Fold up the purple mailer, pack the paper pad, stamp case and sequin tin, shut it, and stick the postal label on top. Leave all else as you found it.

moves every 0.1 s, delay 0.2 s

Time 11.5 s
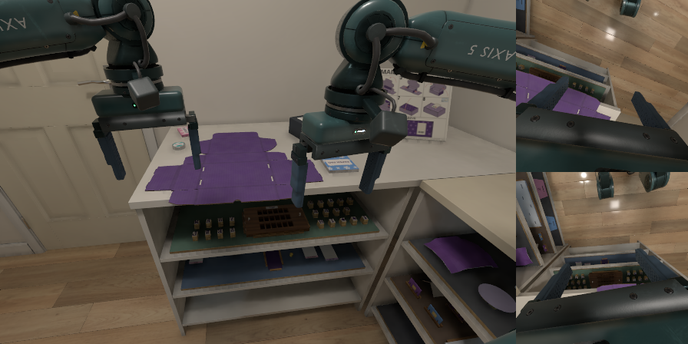C531 R528556322500600501404500472110e600514303 L459550333500600500404501472110e410507277

hold
B503501498
B510504493
B520507485
B530511477
B539514470
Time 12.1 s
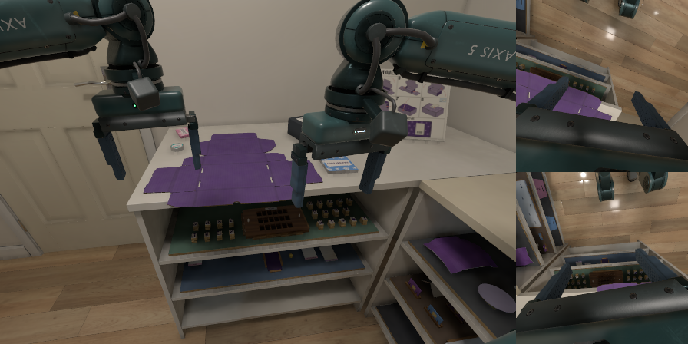C531 R528556322500600501404500472110e600514303 L459550333500600501404501472110e409507277

B546517465
B553518460
B558519457
B561521454
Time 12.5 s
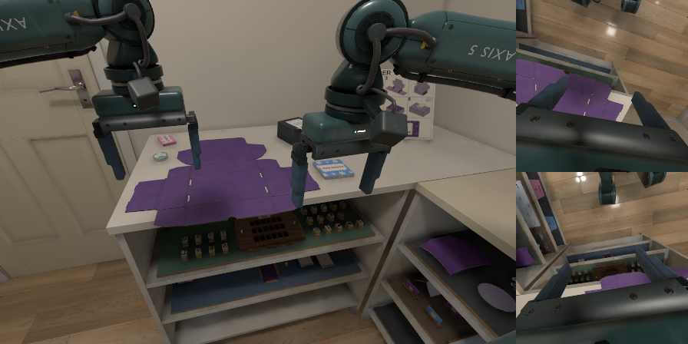C531 R528556322500600501404500472110e601514302 L459550333500600501404501472110e411507273

B563522452
B564522452
B562521453
B559520455
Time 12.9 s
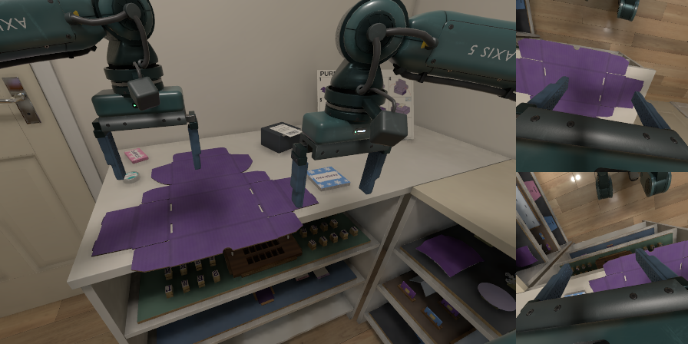C531 R528556322500600501404500472110e601514302 L459550333500600501404501472110e411507273

B555518459
B549516463
B540514469
B531512476
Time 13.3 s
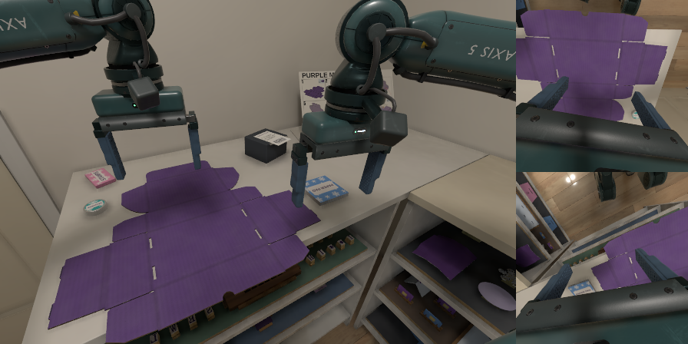C531 R528556322500600501404500472110e601514302 L459550333500600500404501472110e411507273

B523509483
B513505490
hold
hold
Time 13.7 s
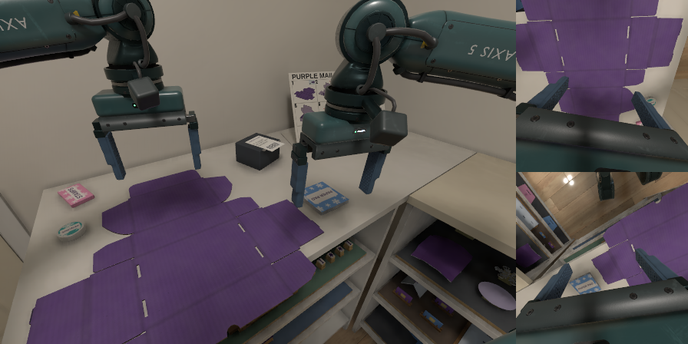C532 R528556322500600501404500472110e601514302 L459550333501600500404501472110e410507276

hold
hold
hold
hold
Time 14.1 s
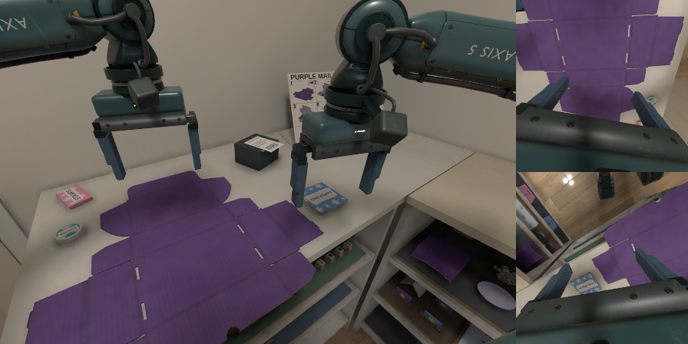C531 R528556322500600501404500472110e600514303 L459550333500600500404501472110e410507277

R501518506500503499460 L503502494499492499486
R501537511501505498460 L505505488498485498500
R501545511501505498460 L506506486498482498500
R500544509501504499460e498513507 L507506486498481498500
R499544505501503499460e499511506 L507505486498482498500
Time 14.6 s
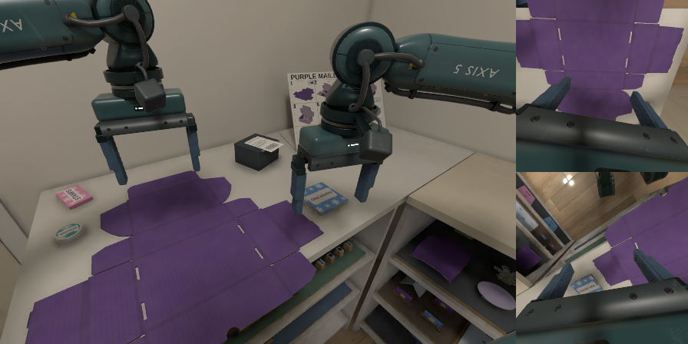C531 R528561324501600501403501475104e600517305 L460551331501600500407501465103e408507276

R498541503501501500460 L506505486498482498500
R498526501500500500460 L506506486498482498500
R499509500500500500460 L507506486498482498500
R500500500500500500460 L506505486497482498500
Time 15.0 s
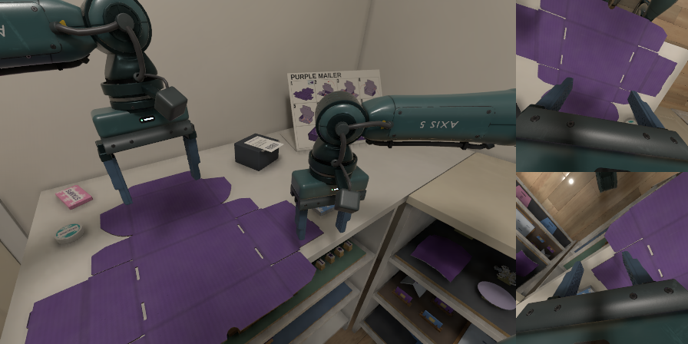C531 R528581327503600502402504480068e599522308 L463553325505600498420502441096e406506274

R500499500500500500460 L506505485497481498500e495494492
R500500500500500500463 L507506485498481498500
L507506486498482498500
L506505486498482498500
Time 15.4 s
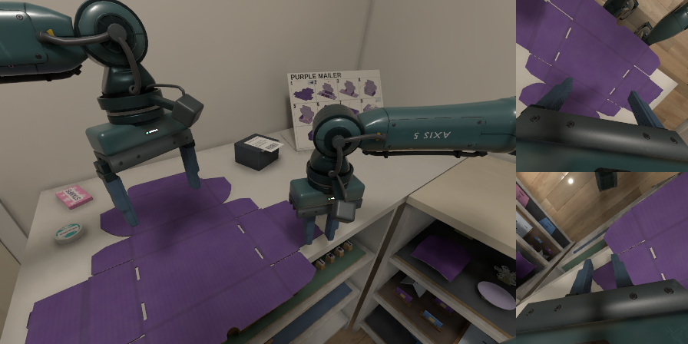C531 R528585327503600502402503480028e599523308 L466556318509599495442502418096e404505271

L506505487498482498500
L506505486498482498500
L507506486498481498500
L507506486498481498500
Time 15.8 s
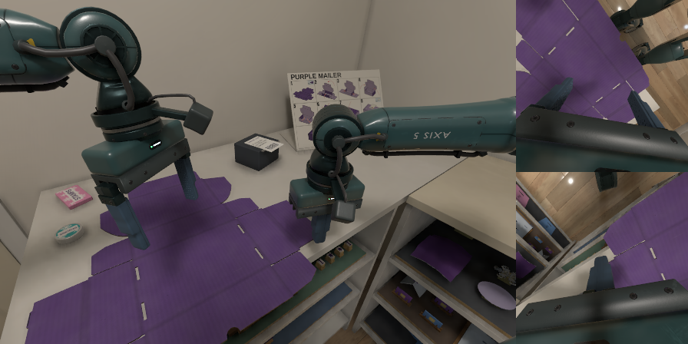C531 R528585327503600502402503480000e599523308 L468559312513599496467501406096e401504269

L506505486498482497500e497493491
L506505486498482497500
L506505486498482498500
L506506486498482498500
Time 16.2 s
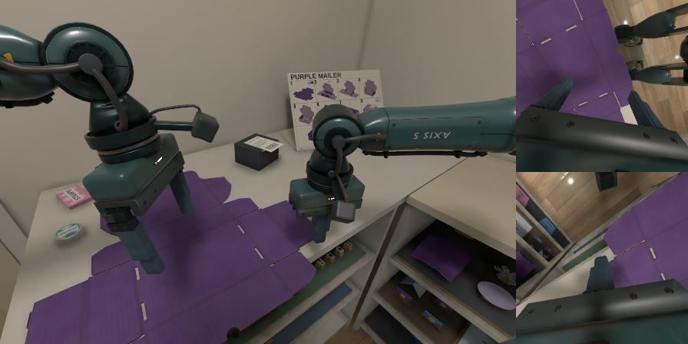C531 R528585327503600502402503480000e599523308 L471561306518598497494498400096e399501265

L507506486498482498500
L507507486497482498500
L507509487497482498500
L507514488498482498500e503491493
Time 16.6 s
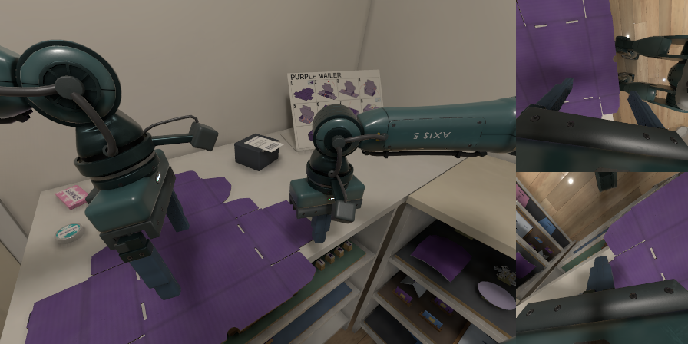C531 R528585327503600502402503480000e599523308 L474564300521598500521495402096e399499262

L507519490499483498500
L506532497499487499500
L504541504499493499500
L502529504
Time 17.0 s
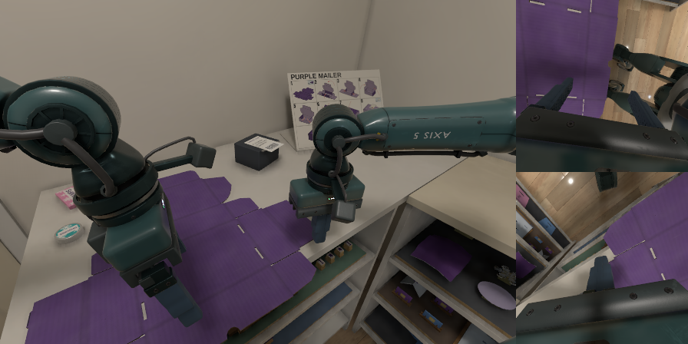C531 R528585327503600502402503480000e599523308 L477570295524597503546491412096e400495259

L501510501
L500501500500500500500
L500500500
R500502500 L500503501
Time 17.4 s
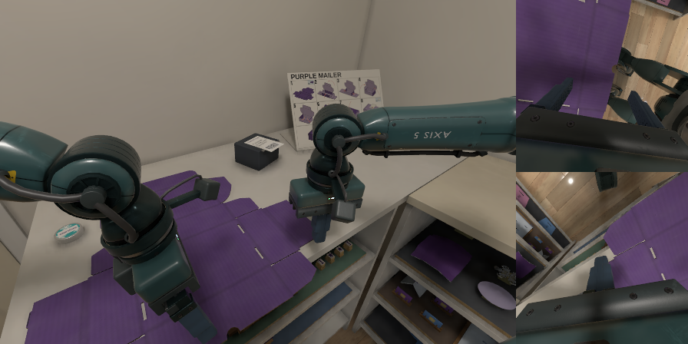C531 R528585327503600502402503480000e599523308 L478581296525597503552490415096e402498264

R501513501 L500523503
R501526502 L500544505500499500500e512510519
R501532503500499500500 L500547503
R501531502 L499537500
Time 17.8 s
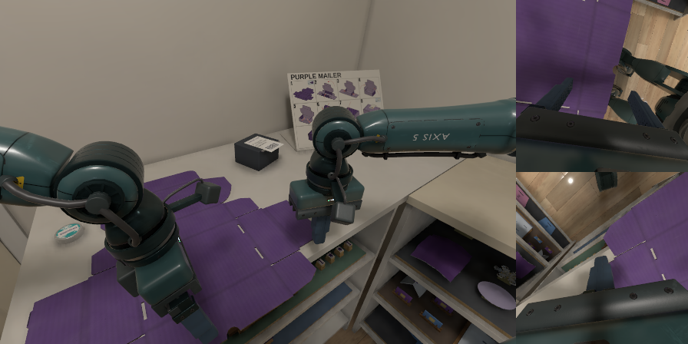C531 R528586327503600502402503480000e599524309 L478583296525597503552490415096e403499267

R500523501 L498520499
R498516501
R495508500
R492507498e494498504
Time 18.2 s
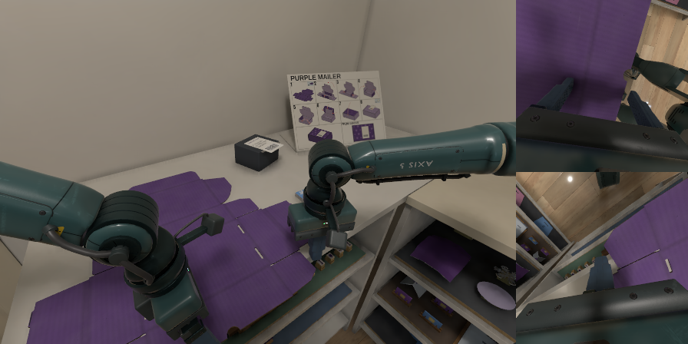C531 R528599328503600502402503479000e598529311 L478597298524597506553492415095e408501272

R492504497
R492501497
R494496498
R495490499499499501500
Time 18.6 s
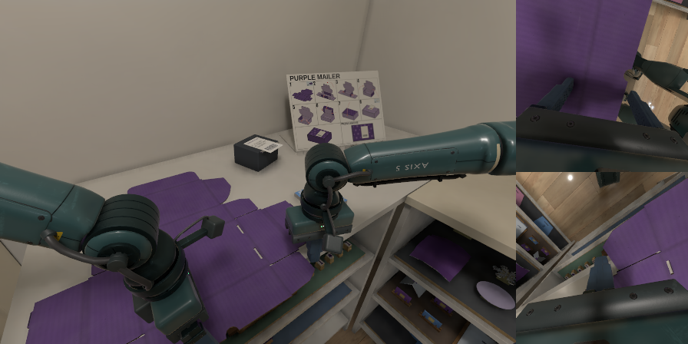C531 R527600327504600503402504479000e597528312 L478597298522597509553495415094e409500272

R493486498
R493487498
R498499501
R503512504
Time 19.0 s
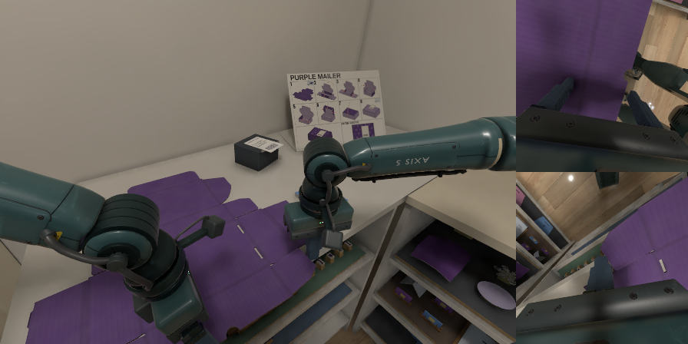C531 R526596327504600503402504478000e596527312 L478597298522597509553495415094e409500272

R504517505
R503514504
R499508501
R496505499
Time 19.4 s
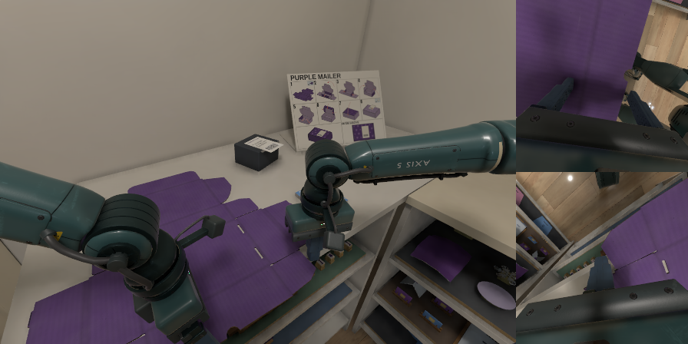C531 R527599327503600502402504478000e597529312 L478597298523597509553495415094e409500272

R494501498498500501500
R493497497497500504500
R493490497495500508500
R490484495493500511500
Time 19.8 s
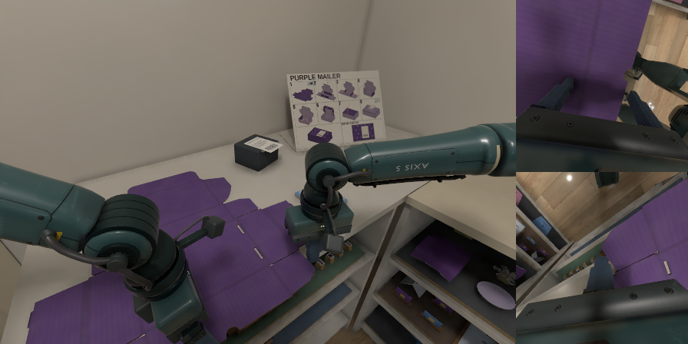C531 R526600327502600502402503478000e597529312 L478597298523597508553495415094e409500272

R486482493492500513500e509499492
R483483490491500513500
R479485486491505512500
R475490481490511510500
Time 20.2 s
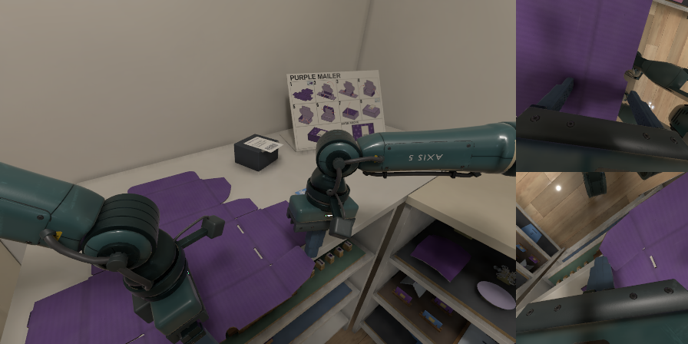C531 R524594326490599494403489479000e601530309 L477597298522597508553495415095e408500271

R471500480491515506500
R473504484492517503500
R473506485491517502500
R473508486491517502500e485497510
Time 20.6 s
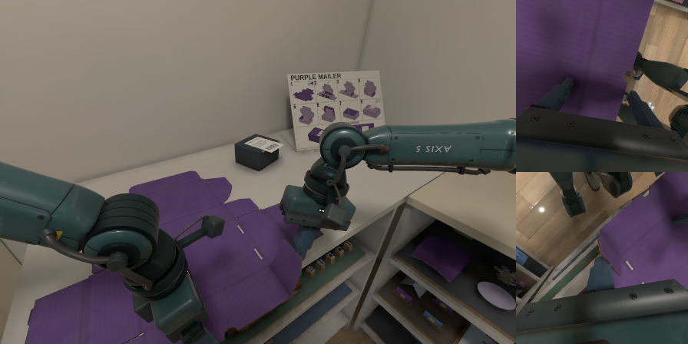C531 R515589319475596485403474495000e602530309 L478597298522597509553495415095e409500272

R477515489491518501500
R482519492491518501500
R489518495491517501500
R494512498491517500500
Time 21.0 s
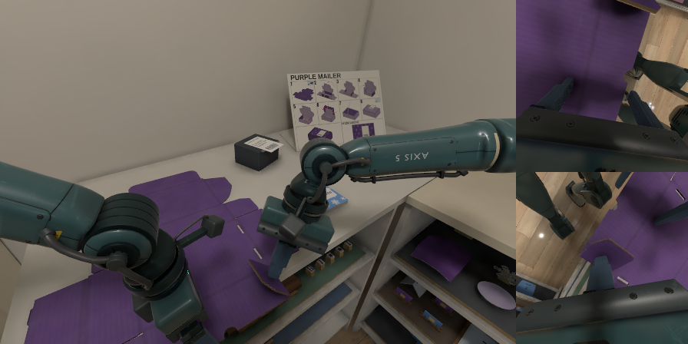C531 R505593312469593480406474523000e595529313 L478597298522597509553496415095e409500272

R497507500492517499500
R499504500492516497500
R504488501495516493500
R509469502498515489500e499475494
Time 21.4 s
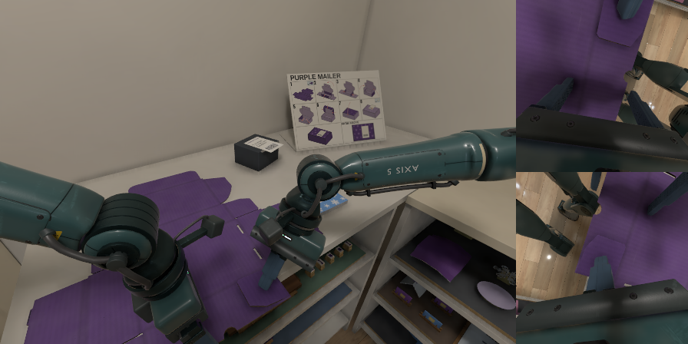C531 R502597311463590478416478550000e595531314 L477597298522597509553496415095e409500272

R511456504500515488500e499468491
R512457503500515488500e500470490
R517474496501514489500
R523493488502512490500
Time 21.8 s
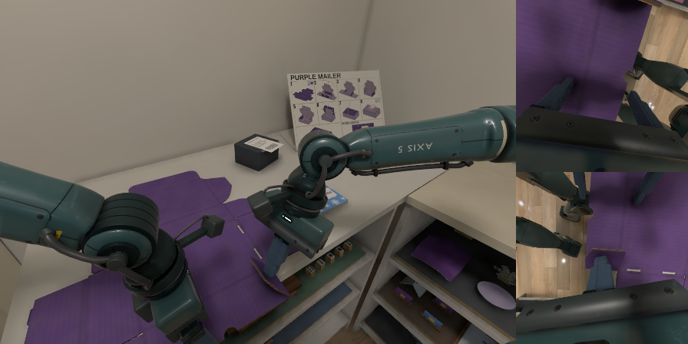C531 R505586311471594482428490569000e595523312 L478597298522597509553495415095e409500272

R525507486502511490500
R521516488502510490500
R512530493502506493500 L501515496
R504538500502502496500 L502515494
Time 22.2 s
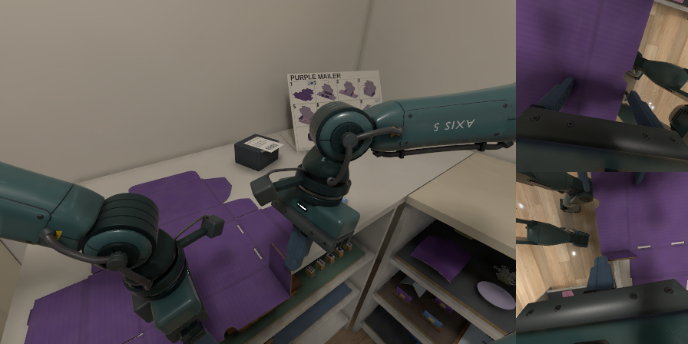C531 R514580307483598490442498581000e598517307 L477597298522597509553495415095e409500272

R500527502
hold
R500501501
hold
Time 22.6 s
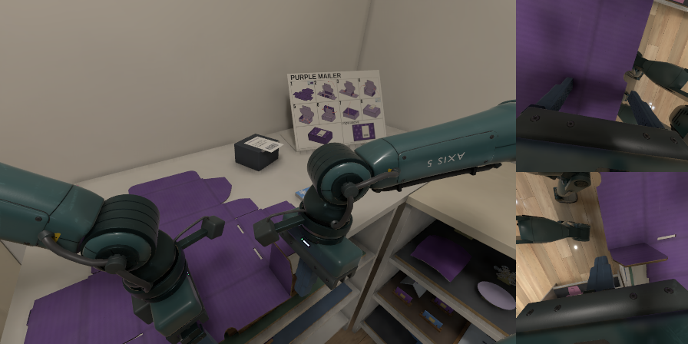C531 R517592305489599493446500584000e596520309 L478597297522597509553496415096e409499271

hold
R500501501500500499500
R498501504
R494502510e493497504
